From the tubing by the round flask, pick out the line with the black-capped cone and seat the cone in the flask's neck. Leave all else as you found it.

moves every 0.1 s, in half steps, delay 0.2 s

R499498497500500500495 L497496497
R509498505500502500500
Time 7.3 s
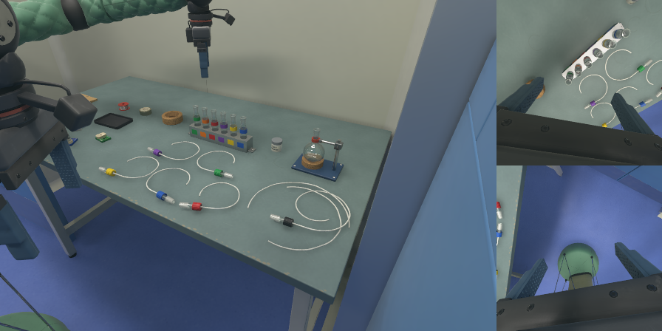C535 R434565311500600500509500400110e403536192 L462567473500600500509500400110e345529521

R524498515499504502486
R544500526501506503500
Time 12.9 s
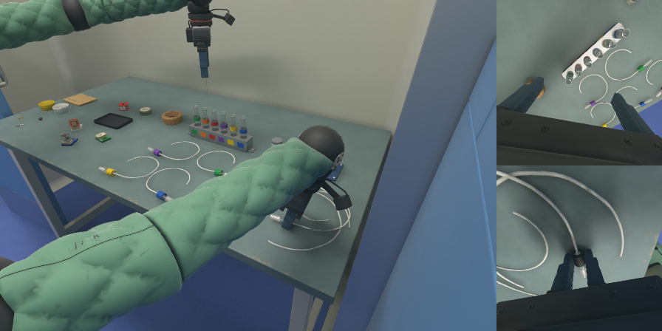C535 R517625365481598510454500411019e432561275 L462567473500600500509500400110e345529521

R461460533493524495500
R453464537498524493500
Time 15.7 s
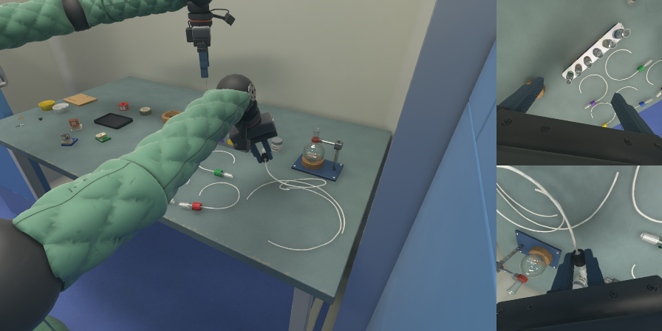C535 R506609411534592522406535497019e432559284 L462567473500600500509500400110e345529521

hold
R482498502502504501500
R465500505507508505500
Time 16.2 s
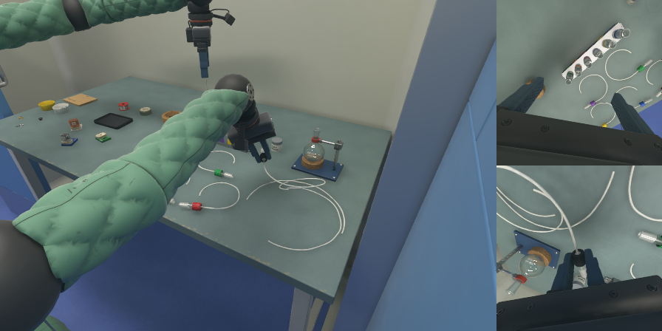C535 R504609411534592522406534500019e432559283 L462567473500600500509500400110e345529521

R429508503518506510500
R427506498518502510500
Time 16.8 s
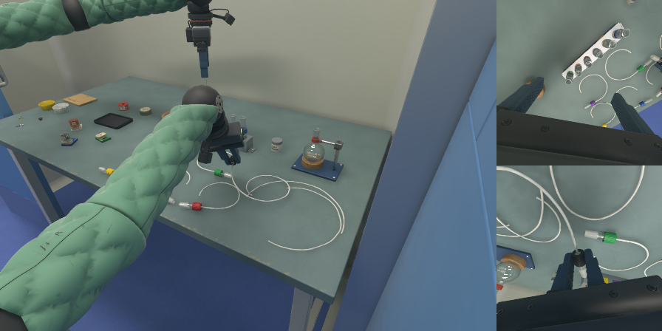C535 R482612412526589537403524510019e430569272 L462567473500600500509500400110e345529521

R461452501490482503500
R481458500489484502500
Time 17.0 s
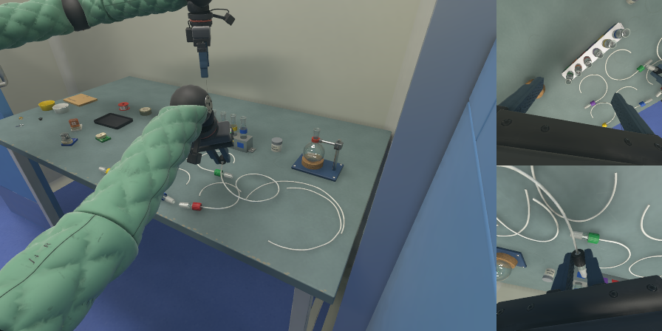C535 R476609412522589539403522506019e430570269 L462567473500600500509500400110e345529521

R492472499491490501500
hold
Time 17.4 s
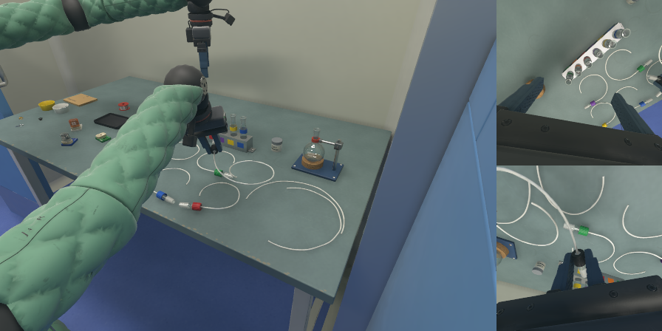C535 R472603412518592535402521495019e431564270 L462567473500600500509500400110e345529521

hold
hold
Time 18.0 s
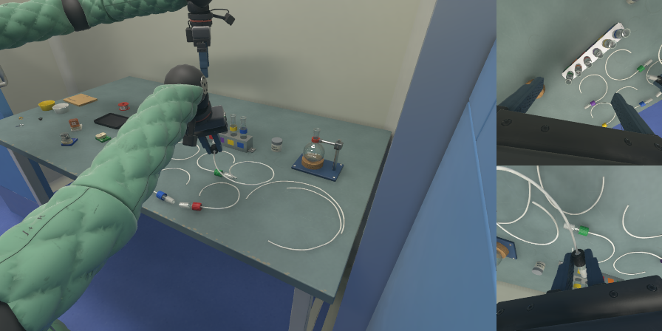C535 R472603412518592535402521495019e431564271 L462567473500600500509500400110e345529521

R501486496496494494500
R508474496491490490500
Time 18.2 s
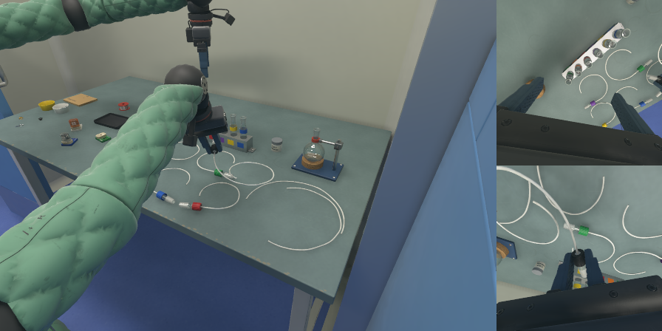C535 R472603412518592535402521495019e431564271 L462567473500600500509500400110e345529521

R514462496486486487500
R520458496481482483500
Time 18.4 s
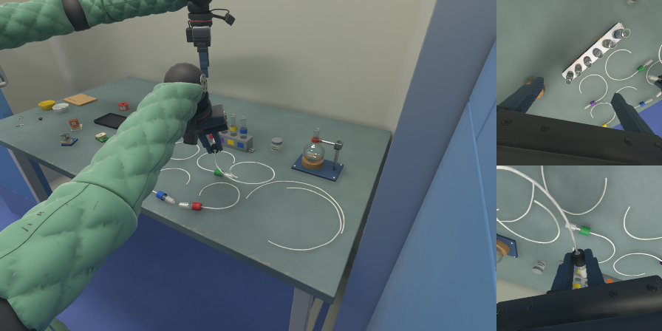C535 R473601412519592533403523492019e431563271 L462567473500600500509500400110e345529521

R527456497479480480500
R532458499478478478500
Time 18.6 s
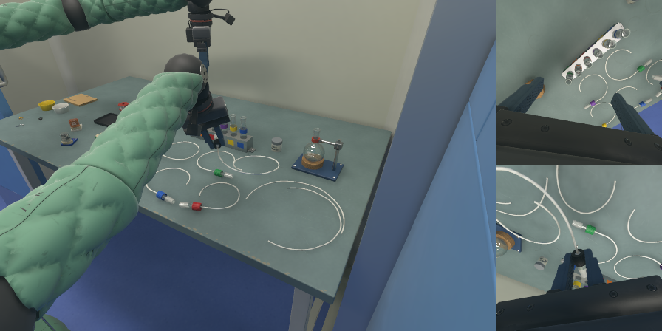C535 R475597412522593529405528485019e432558273 L462567473500600500509500400110e345529521

R539460499478480478500
R542462502476480477500
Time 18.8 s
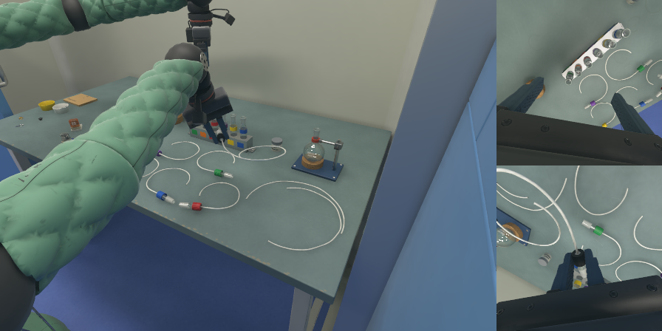C535 R477594412526593524408532477019e433552275 L462567473500600500509500400110e345529521

R544464503476480477500
R544466503479480476500
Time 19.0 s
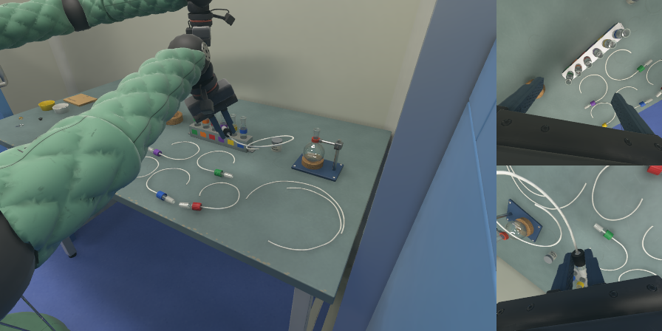C535 R483589412534593517414538465019e434546278 L462567473500600500509500400110e345529521

R545468505479480476500
R549470506479480476500
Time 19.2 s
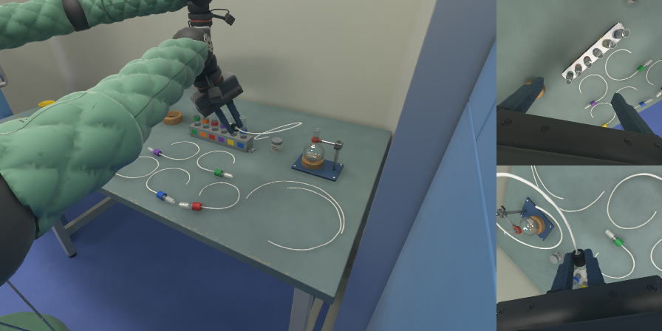C535 R488586412541591512421541455019e434540282 L462567473500600500509500400110e345529521

R551474507478480478500
R550476509478480478500
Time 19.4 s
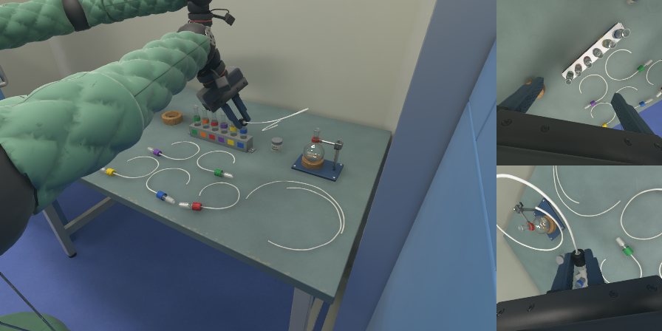C535 R493583413548588508429544445019e434535285 L462567473500600500509500400110e345529521

R552478510477482475500
R552478510479482476500
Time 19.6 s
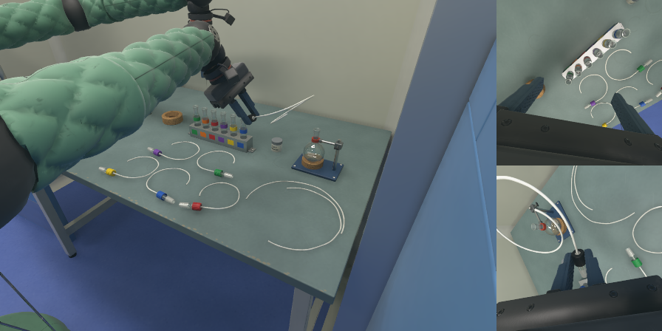C535 R499581414554584505437544436019e433531288 L462567473500600500509500400110e345529521

R554480510479482476500
R554482510477482475500
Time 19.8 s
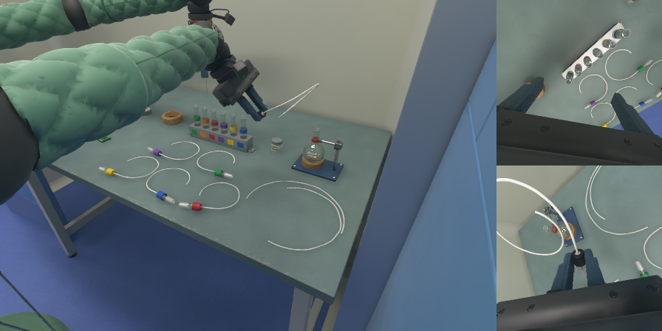C535 R503579415560580502443544430019e433528292 L462567473500600500509500400110e345529521

R553486512477482475500
R553486512477482475500
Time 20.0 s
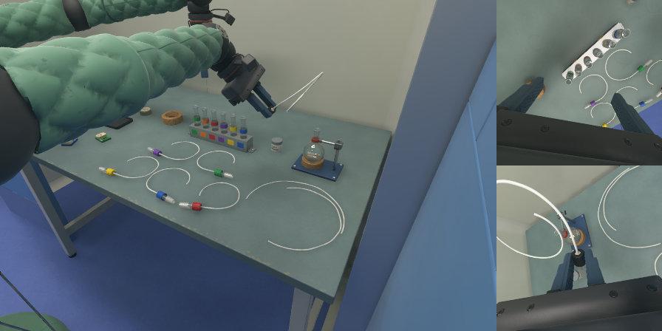C535 R510577417566575500452542423019e432525296 L462567473500600500509500400110e345529521

R551488511479482476500
R553490512479482476500
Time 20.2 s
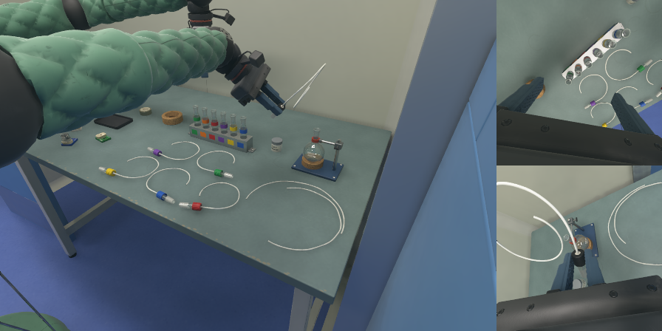C535 R517576419574567498464538415019e431523300 L462567473500600500509500400110e345529521

R550494513477482475500
R549498513477482475500
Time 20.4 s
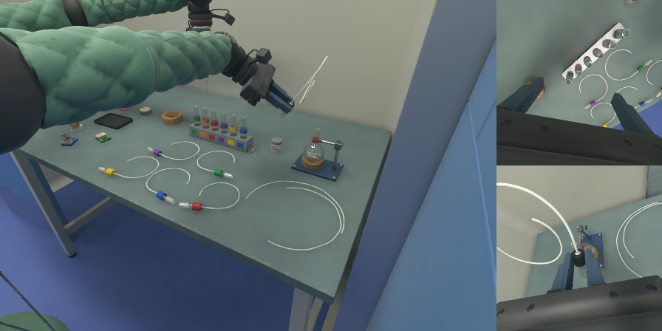C535 R524575420580560498473533410019e430522304 L462567473500600500509500400110e345529521

R546500514477484475500
R545502511477484475500
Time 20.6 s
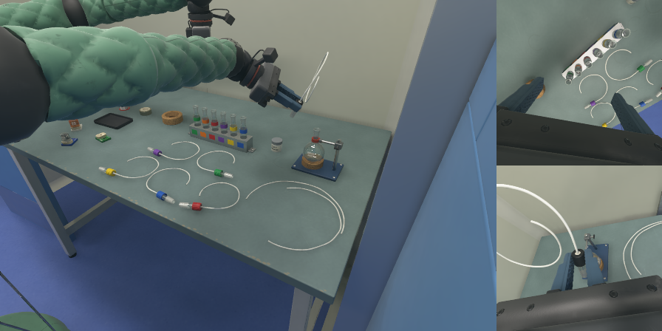C535 R529575422586552498482527405019e430521308 L462567473500600500509500400110e345529521

R540508512475484474500
R537512509477484475500
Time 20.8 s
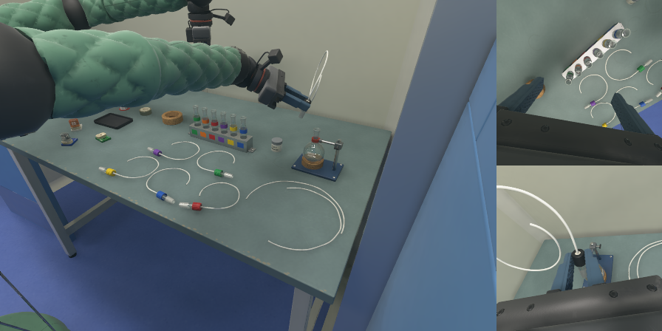C535 R535575423590544499489519402019e429522312 L462567473500600500509500400110e345529521

R525514507479488480500
R518514502484490484500
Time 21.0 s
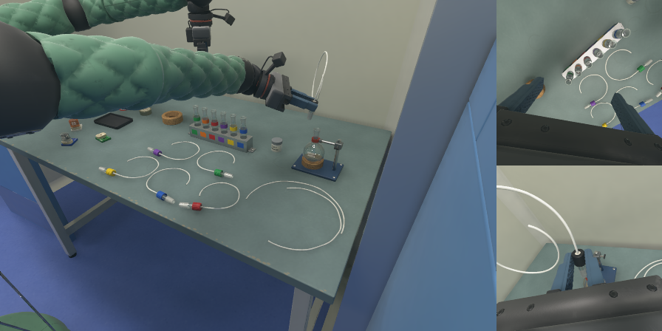C535 R540577425594535501497510401019e428523315 L462567473500600500509500400110e345529521

R510514501491494490500
R506512500496498494500
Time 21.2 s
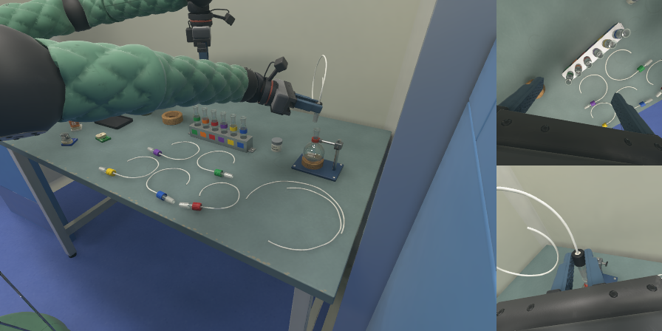C535 R543578426596529502502503400019e427525318 L462567473500600500509500400110e345529521

R503506499
hold
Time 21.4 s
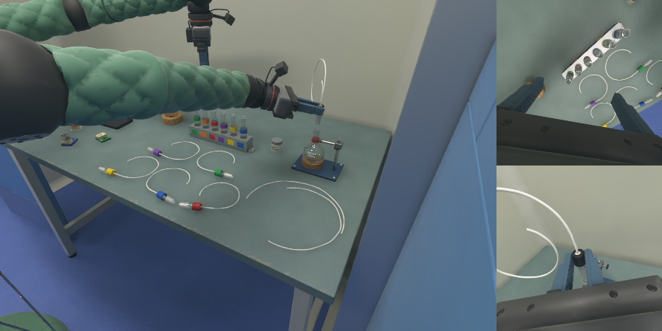C535 R544580426597526503503500400019e427526319 L462567473500600500509500400110e345529521

hold
R497496497
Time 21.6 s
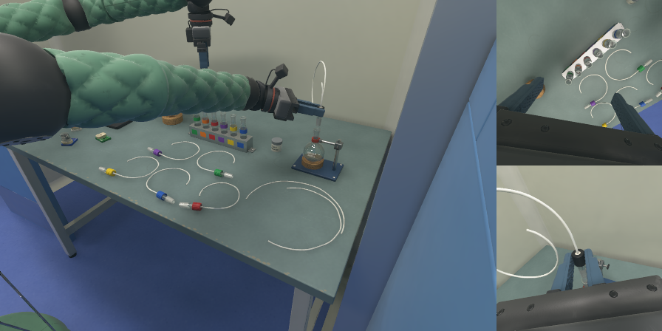C535 R545581426597525503504500400019e427527320 L462567473500600500509500400110e345529521

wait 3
R498496495
hold
hold
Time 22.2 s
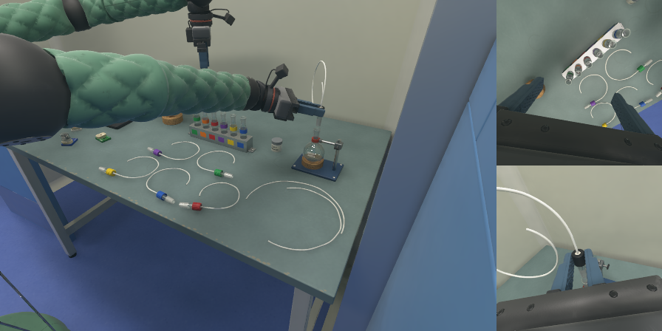C535 R545581426597525503504500400019e427528320 L462567473500600500509500400110e345529521

hold
R496498499
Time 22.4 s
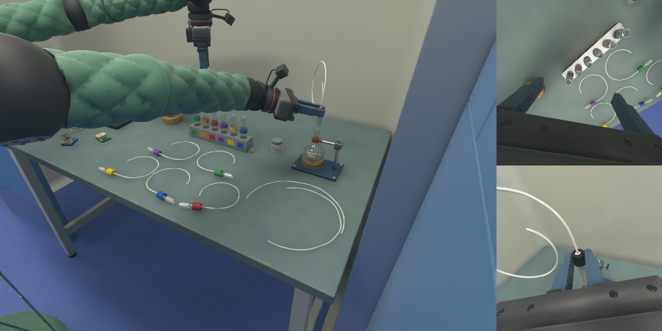C535 R545581426597525503503500400019e427527320 L462567473500600500509500400110e345529521

R494502498
R492504497
R495504496
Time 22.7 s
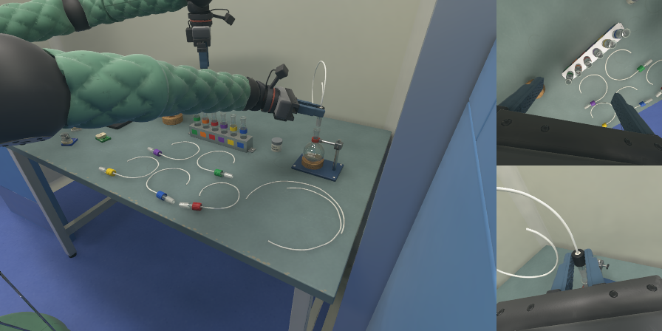C535 R544581426597525503504500400019e427528320 L462567473500600500509500400110e345529521

R497504497
R497504497
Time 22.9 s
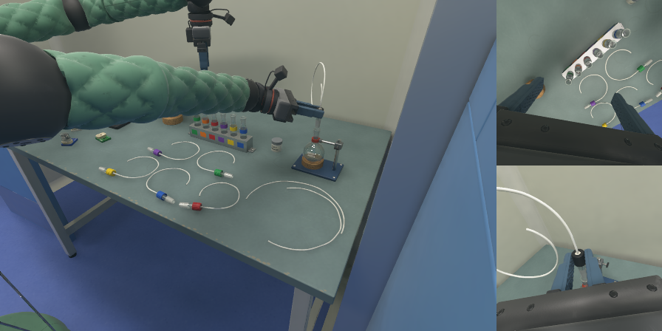C535 R544582426597525503503500400019e427528320 L462567473500600500509500400110e345529521

R496504499
R497506497
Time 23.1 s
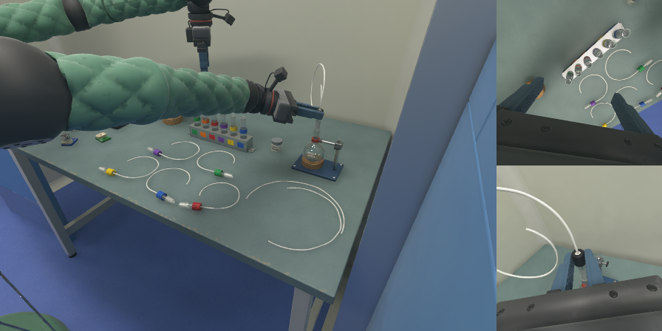C535 R544583426597525503503500400019e427528320 L462567473500600500509500400110e345529521

R497506497
R497508497
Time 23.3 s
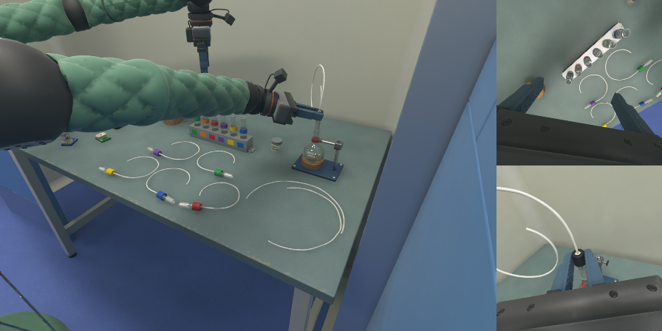C535 R544584426597525503503500400019e427529320 L462567473500600500509500400110e345529521

R499508497
R497508497
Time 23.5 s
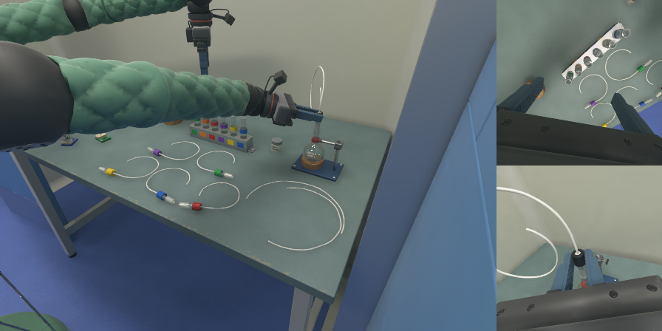C535 R544585426597525503504500400019e427529320 L462567473500600500509500400110e345529521

R497508497
R497508497
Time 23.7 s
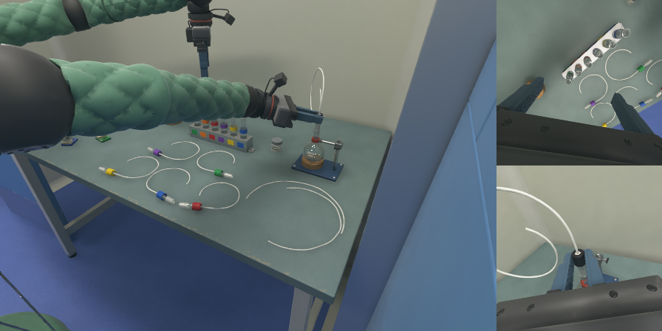C535 R544586426597525503503500400019e427530321 L462567473500600500509500400110e345529521

R497506497
R497508497
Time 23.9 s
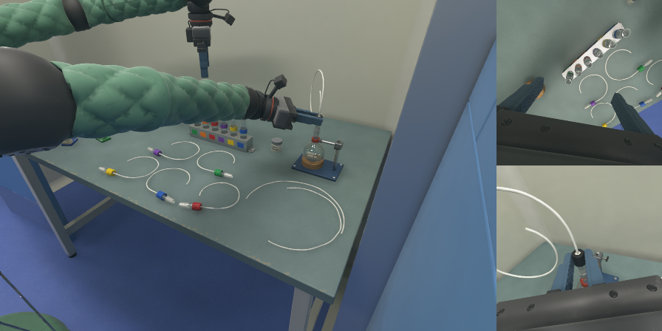C535 R544587426597525503504500400019e427531321 L462567473500600500509500400110e345529521

R497508497
R497504497
